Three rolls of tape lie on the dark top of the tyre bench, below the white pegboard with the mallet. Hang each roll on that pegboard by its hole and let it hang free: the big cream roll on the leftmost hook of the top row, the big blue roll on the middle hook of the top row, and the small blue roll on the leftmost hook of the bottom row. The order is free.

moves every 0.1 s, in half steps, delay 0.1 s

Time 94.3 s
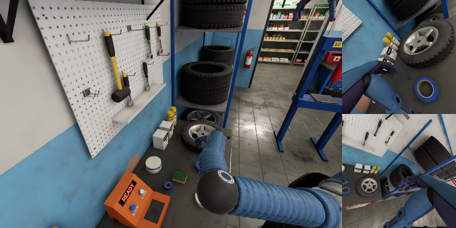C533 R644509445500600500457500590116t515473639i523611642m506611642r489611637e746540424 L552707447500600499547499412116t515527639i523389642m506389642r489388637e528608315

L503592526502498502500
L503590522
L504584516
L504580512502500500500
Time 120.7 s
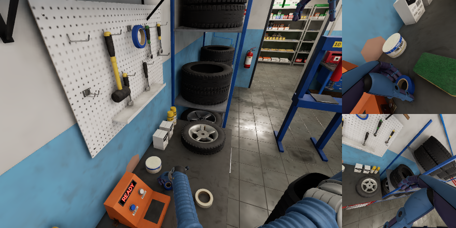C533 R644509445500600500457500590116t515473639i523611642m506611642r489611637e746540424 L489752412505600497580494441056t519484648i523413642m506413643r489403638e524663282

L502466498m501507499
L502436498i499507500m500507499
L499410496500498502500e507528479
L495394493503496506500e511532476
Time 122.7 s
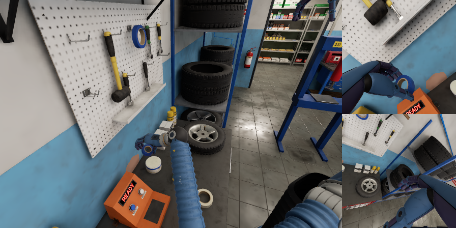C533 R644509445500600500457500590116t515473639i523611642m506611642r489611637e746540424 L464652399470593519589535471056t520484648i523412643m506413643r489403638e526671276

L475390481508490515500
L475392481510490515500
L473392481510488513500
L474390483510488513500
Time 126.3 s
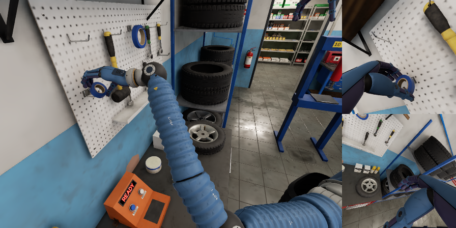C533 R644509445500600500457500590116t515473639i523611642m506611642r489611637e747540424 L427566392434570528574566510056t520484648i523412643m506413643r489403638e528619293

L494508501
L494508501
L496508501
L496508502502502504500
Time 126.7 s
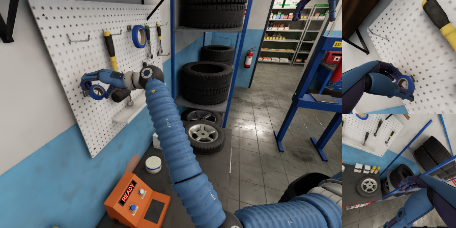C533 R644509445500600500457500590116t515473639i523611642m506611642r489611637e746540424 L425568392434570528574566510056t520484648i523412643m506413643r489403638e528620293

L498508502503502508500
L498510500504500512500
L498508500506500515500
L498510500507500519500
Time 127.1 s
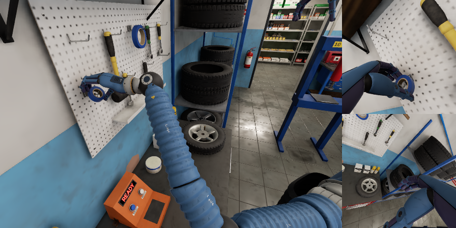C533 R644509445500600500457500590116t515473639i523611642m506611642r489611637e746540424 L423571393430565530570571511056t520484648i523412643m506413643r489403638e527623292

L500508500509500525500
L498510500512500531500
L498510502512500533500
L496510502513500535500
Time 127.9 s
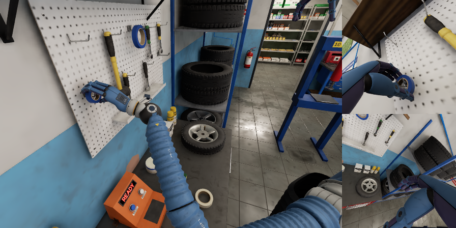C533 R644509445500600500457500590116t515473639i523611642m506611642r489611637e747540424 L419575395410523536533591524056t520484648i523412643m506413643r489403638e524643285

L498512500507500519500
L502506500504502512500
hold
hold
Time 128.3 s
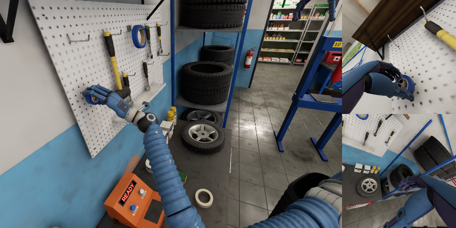C533 R644509445500600500457500590116t515473639i523611642m506611642r489611637e747540424 L417577395408511538522594527056t520484648i523412643m506413643r489403638e524648284

hold
hold
L504494498t500489500i500504500m500503500
L506494497t500496500i500501500m500501500
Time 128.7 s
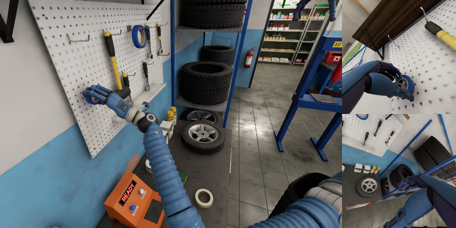C533 R644509445500600500457500590116t515473639i523611642m506611642r489611637e747540424 L418577395408511538522594528056t520484648i523412643m506413643r489403638e524648284

L507492495t500501500i500499500m500500499
L507490495t500501499m500500499r500499500
L508490497t500501497m500499500r500498500
L510490497i500499500
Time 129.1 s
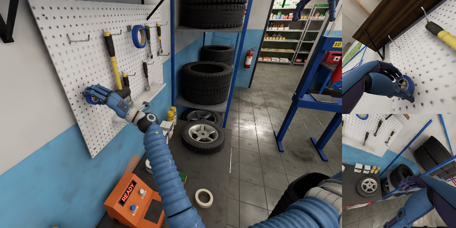C533 R644509445500600500457500590116t515473639i523611642m506611642r489611637e747540424 L418577395408511538522594528060t519487647i523411643m506411642r489403638e524648284

L517492494t500501499i500497500m500497501r500496500
L533492488t499514499i500491500m500492500r500493500
L558494478t497529497i500489500m500488500r500491500
L581500471498500498500t497529496i500488499m500487499r500490500
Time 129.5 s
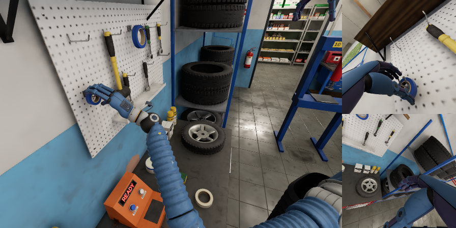C533 R644509445500600500457500590116t515473639i523611642m506611642r489611637e747540424 L423576393408511538522594528075t519495645i523404643m506405643r489396638e524650283

L588524477491506493500t498522495i500489499m500488499
L585548487484512486500t499514496i500491499m500491499
L578568498480514482500
L571576505477516481500t499505498e513570478
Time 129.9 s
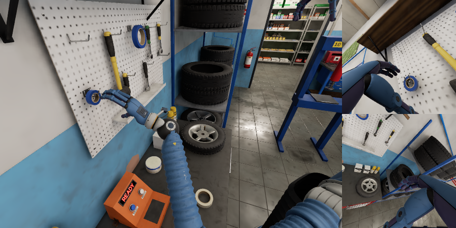C533 R644509444500600500457500590116t515473639i523611642m506611642r489611637e747540424 L440584389411520541530594519116t516524640i524390642m506390642r489388638e526664277

L568582507475518481500e517564474
L568580507475518481500
L567578505475516481500
L567578505475516479500
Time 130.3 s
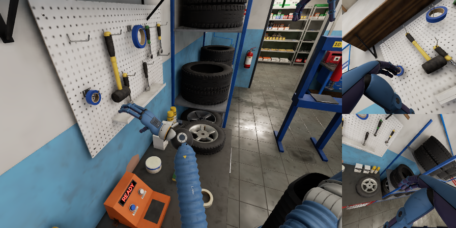C533 R644509445500600500457500590116t515473639i523611642m506611642r489611637e746540424 L454603391420539546543590498116t515527639i524390642m506389642r489388638e529678272

L568580507475518479500
L568580509477518481500
L566580508477516481500e518532480
L566578508475516479500
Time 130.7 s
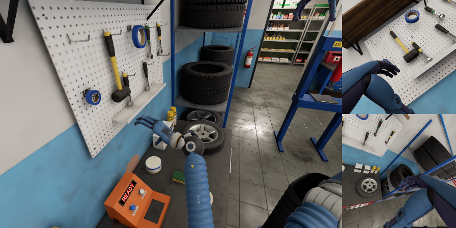C533 R644509445500600500457500590116t515473639i523611642m506611642r489611637e746540424 L469622393433557547554581477116t515527639i524390642m506389642r489388638e532687269

L566580508475518479500
L566580510475518479500
L566580510475516479500
L566578510475516479500
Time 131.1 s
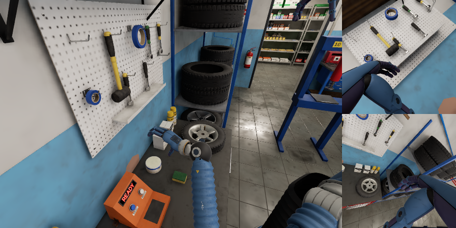C533 R644509445500600500457500590116t515473639i523611642m506611642r489611637e746540424 L483641395448575542561567457116t515527639i524389642m506389642r489388638e535692266

L566580510477518481500e512512486
L566582510477518481500
L566582510475516479500
L566580510475516479500
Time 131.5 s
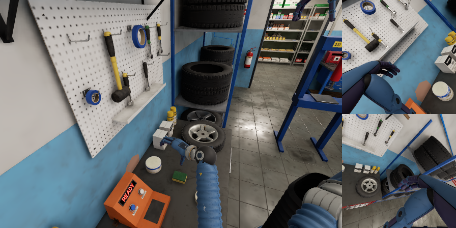C533 R644509445500600500457500590116t515473639i523611642m506611642r489611637e746540424 L497660397464587533562549439116t515527639i524389642m506389642r489388638e537694264

L566582512475518479500
L564582512477516481500e505494489
L564582512477516481500
L564582510477516481500
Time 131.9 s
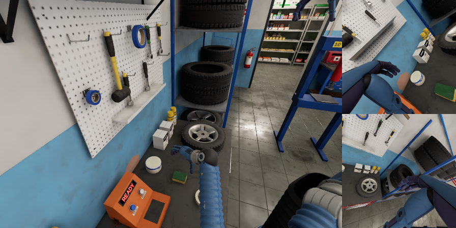C533 R644509445500600500457500590116t515473639i523611642m506611642r489611637e746540424 L512679399480596520560528425116t515527639i524389642m506389642r489388638e537693263

L561582506480514482500
L559580502482512486500
L554580497484510488500
L550580494489508489500e514510482
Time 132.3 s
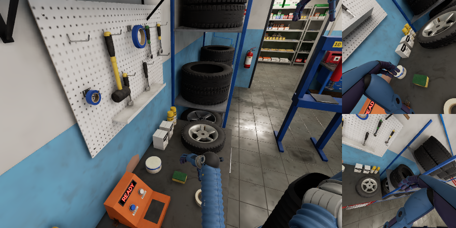C533 R644509445500600500457500590116t515473639i523611642m506611642r489611637e746540424 L525698399493600507554510416116t515527639i524389642m506389642r489388638e537692262

L547580492491506491500
L545578488493506493500
L542574484496504497500
L538572483498502498500
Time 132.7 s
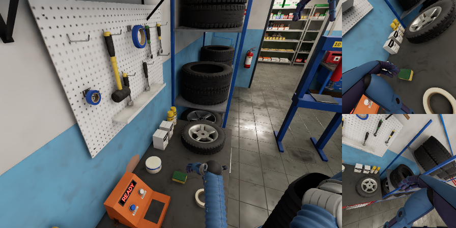C533 R644509445500600500457500590116t515473639i523611642m506611642r489611637e746540424 L534716397499600501550501414116t515527639i524389642m506389642r489388638e540695259

L536572481e532532470
L536572479e536530467
L533570478
L532564480
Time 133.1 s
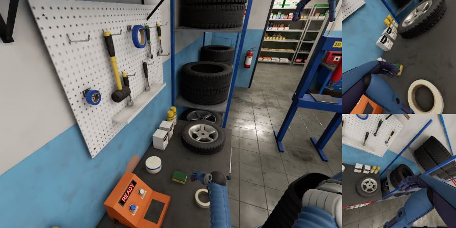C533 R644509445500600500457500590116t515473639i523611642m506611642r489611637e746540424 L542732393500600500550500413116t515527639i524389642m506389642r489388638e546701253

L526552484
L519532489
L509514495
hold
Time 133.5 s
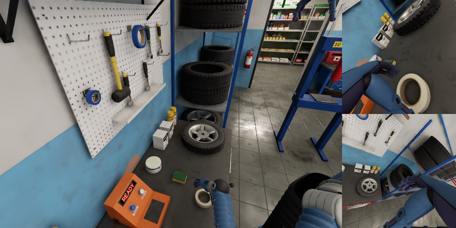C533 R644509445500600500457500590116t515473639i523611642m506611642r489611637e746540424 L546742390500600500550500413116t515527639i524389642m506389642r489388638e552707249

hold
hold
hold
hold
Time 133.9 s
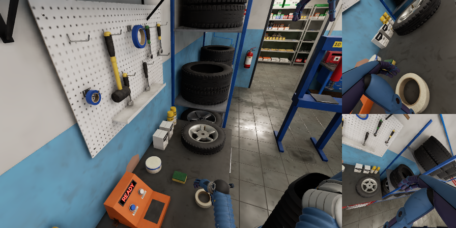C533 R644509445500600500457500590116t515473639i523611642m506611642r489611637e746540424 L546742390500600500550500413116t515527639i524389642m506389642r489388638e553707248

L502496500
hold
hold
L502496500
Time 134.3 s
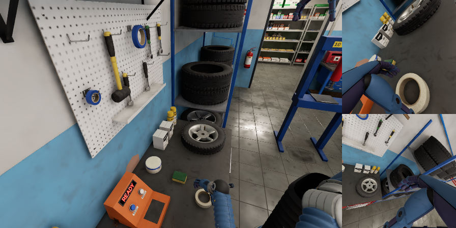C533 R644509445500600500457500590116t515473639i523611642m506611642r489611637e746540424 L546742390500600500550500413116t515527639i524389642m506389642r489388638e553707248

hold
hold
hold
L502506500
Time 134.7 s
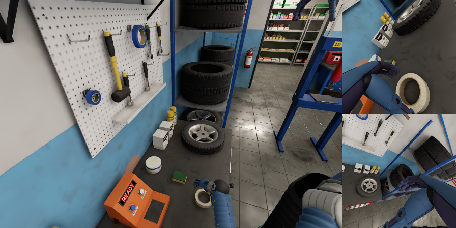C533 R644509445500600500457500590116t515473639i523611642m506611642r489611637e746540424 L546742390500600500550500413116t515527639i524389642m506389642r489388638e553707248

L502518502500502498500
L502528502e503500496
L502534500e507502493
L504532498e509506493
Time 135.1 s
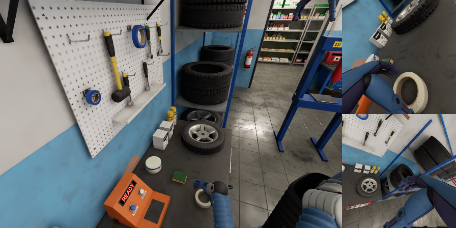C533 R644509445500600500457500590116t515473639i523611642m506611642r489611637e746540424 L546748391501600500549499413116t515527639i524389642m506389642r489388638e553707248

L504524498
L504512499
hold
hold
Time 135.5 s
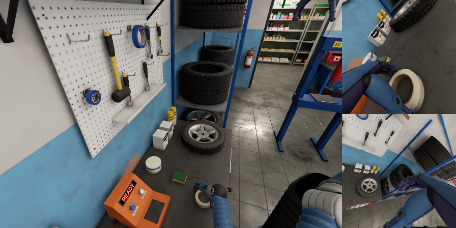C533 R644509445500600500457500590116t515473639i523611642m506611642r489611637e746540424 L546752391501600500549499413116t515527639i524389642m506389642r489388638e554708247

hold
hold
hold
hold
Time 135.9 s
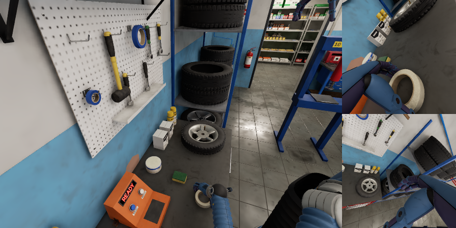C533 R644509445500600500457500590116t515473639i523611642m506611642r489611637e746540424 L546752391501600500549500413116t515527639i524389642m506389642r489388638e554708247

hold
hold
hold
hold
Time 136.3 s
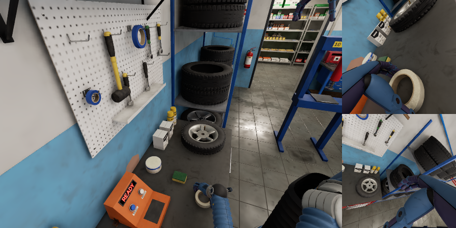C533 R644509445500600500457500590116t515473639i523611642m506611642r489611637e746540424 L546752391501600500549500413116t515527639i524389642m506389642r489388638e554708247

hold
hold
hold
hold
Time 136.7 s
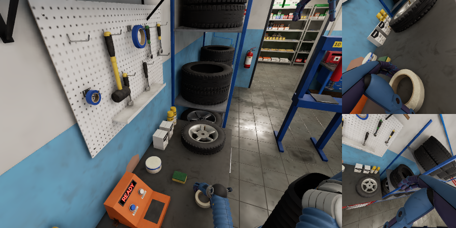C533 R644509445500600500457500590116t515473639i523611642m506611642r489611637e746540424 L546752391501600500549500413116t515527639i524389642m506389642r489388638e554708247

L502498500t500491502i499504500m500504500r500503500
Lt500487502i499508500m500507500r500506500
Lt500487504i500510500m500510500r500509500
Li500510501m500510501r500510500
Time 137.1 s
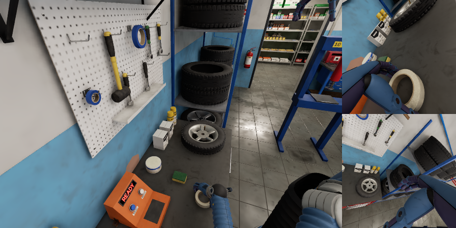C533 R644509445500600500457500590116t515473639i523611642m506611642r489611637e746540424 L546753391501600500549500413107t515517641i523395642m506395642r489393638e554708247

Lt500493502i500502501m500500501
Lt500485502i499504501m499500500
Lt501479503i499507501m500502500r500501500
Lt500480503i499511501m500506500
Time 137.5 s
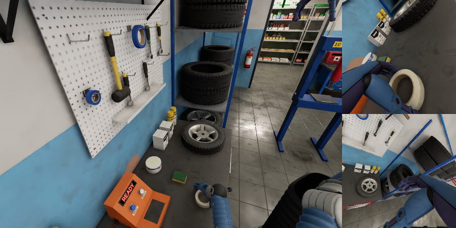C533 R644509445500600500457500590116t515473639i523611642m506611642r489611637e746540424 L546752391501600500549499413104t515514642i523395642m506395642r489398637e553708248

L502496500t500483502i499513501r501504500
L502484500
L500468500m500507500
L493442505
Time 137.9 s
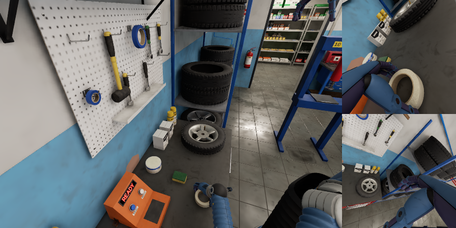C533 R644509445500600500457500590116t515473639i523611642m506611642r489611637e746540424 L546751391501600500549499413103t516513642i523395642m506394642r489397637e553708248

L485418512
L472404520e465468525
L463400525t499485502e458458532
L459398525500500502500e460460533
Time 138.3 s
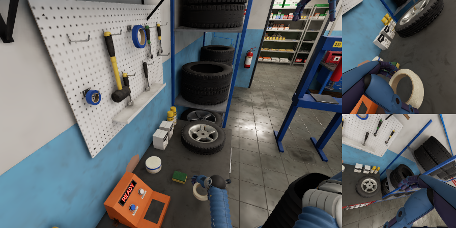C533 R644509445500600500457500590116t515473639i523611642m506611642r489611637e746540424 L541734394501600500549500413103t516513642i523394642m506394642r489397637e548704251

L459398524502498502500e464464533
L460396517505496505500e472470530
L459394513507496507500e479478521
L461394507509494509500e484480518
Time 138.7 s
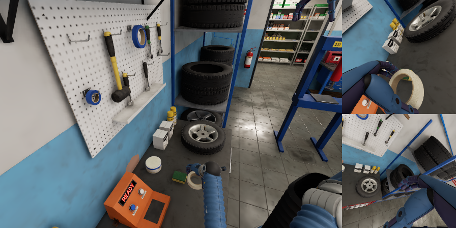C533 R644510445500600500457500590116t515473639i523611642m506611642r489611637e746540424 L531713398498600502551503414104t515513642i523395642m506394642r489397637e540695258

L462394503509494511500
L461396497512492515500
L461394495514490516500
L462396491516490516500
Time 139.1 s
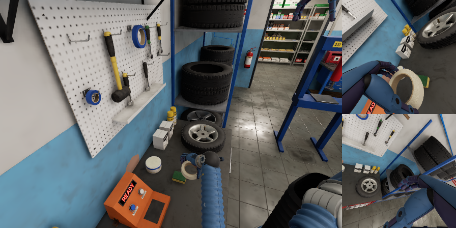C533 R644509445500600500457500590116t515473639i523611642m506611642r489611637e746540424 L522691399490599510554514417104t515513642i523395642m506394642r489397637e537692262

L464396489516490518500e497498504
L464398487516488518500e496494502
L464398487516488518500e495494505
L464396487518488518500e495494507
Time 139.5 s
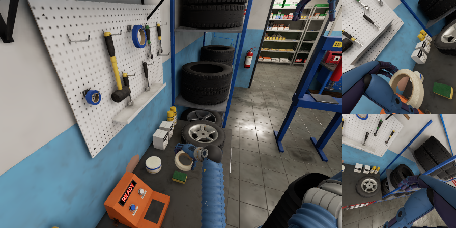C533 R644509445500600500457500590116t515473639i523611642m506611642r489611637e746540424 L512670398477595521558531425104t515513642i523395642m506394642r489397637e536690264

L464398487518488518500e495492505
L462398487519488520500
L464400487517488520500
L464396487516488518500
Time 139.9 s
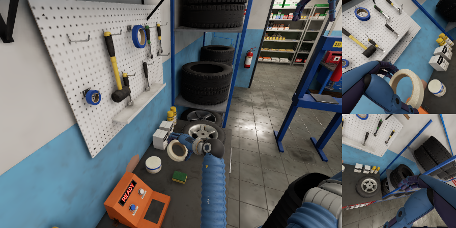C533 R644509445500600500457500590116t515473639i523611642m506611642r489611637e746540424 L503649395462588530559548435104t515513642i523395642m506394642r489397637e534687266

L464398487518488518500
L464398489519488520500
L464398489517488520500t499486502m501508500r500505501
L464398487518488518500e493474505
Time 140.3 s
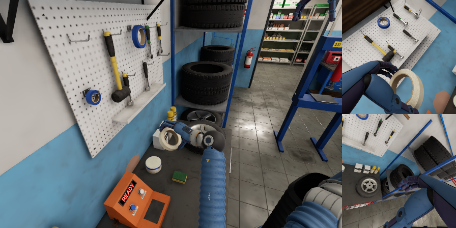C533 R644509445500600500457500590116t515473639i523611642m506611642r489611637e746540424 L494627393449577537557563447104t515513642i523395642m506394642r489397637e531682269

L464398487518488518500e493474505
L462400489517488520500e493470507
L464398489517488520500
L464400489519488520500
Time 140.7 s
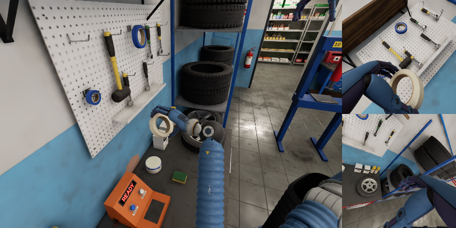C533 R644509445500600500457500590116t515473639i523611642m506611642r489611637e746540424 L484605391436565541552576461104t514514642i523396642m506395642r489398638e529674271

L464400489519488520500
L462400489519488520500
L464398489519488520500
L464398489518488518500t501484502m501506500
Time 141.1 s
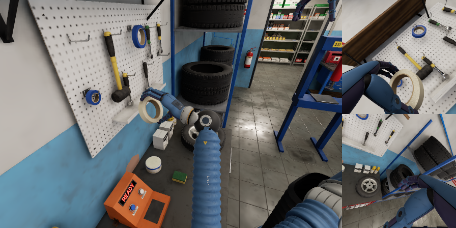C533 R644509445500600500457500590116t515473639i523611642m506611642r489611637e746540424 L475584389425550543544587476104t514515642i523396642m506395642r489398638e527666274

L464400489518488518500
L462400489519488520500
L462400489519488520500
L462400491517488520500
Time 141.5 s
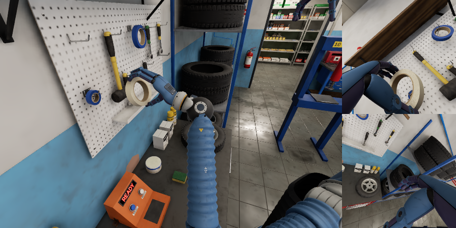C533 R644509445500600500457500590116t515473639i523611642m506611642r489611637e746540424 L465563387416534541534594491103t515514642i523396642m507395642r489398638e526656277

L462400491517488520500
L462400491519488520500
L462402491518488518500e497454527
L459408497514490516500e496454533
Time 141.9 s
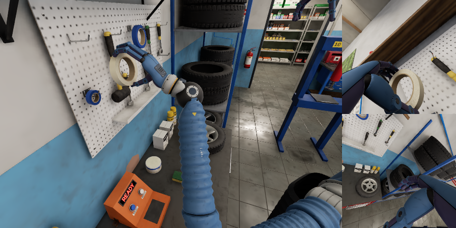C533 R644509445500600500457500590116t515473639i523611642m506611642r489611637e746540424 L456541385409518537521598505103t515514642i523396642m507395642r489398638e525644281

L452420504512492513500
L449430509509496509500
L449444511505498505500
L461458509502498504500
